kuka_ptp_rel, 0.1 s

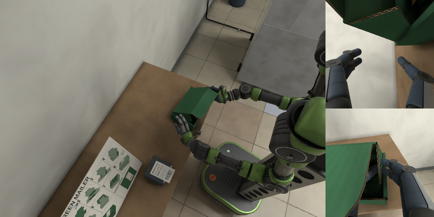R joints -7 -26 106 78 -40 15, 482 -105 909, 94 10 -34, 10 -99 0, 0, tips 0 -6 143, 12 10 146, -12 9 145. L joints 9 -23 104 40 -38 -61, 507 164 926, 90 -44 6, 11 10 -99, 82, tips 0 50 145, 12 -49 147, -12 -49 146. Torso joints 693. Base. Camera 254 632 2043, 29 -38 -88, -81 -58 -1

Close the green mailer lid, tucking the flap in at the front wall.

L: PTP_REL {A1 1.66, A2 3.43, A3 -2.68, A4 1.47, A5 -5.66, A6 -4.72}
L: GRIP(81.8)
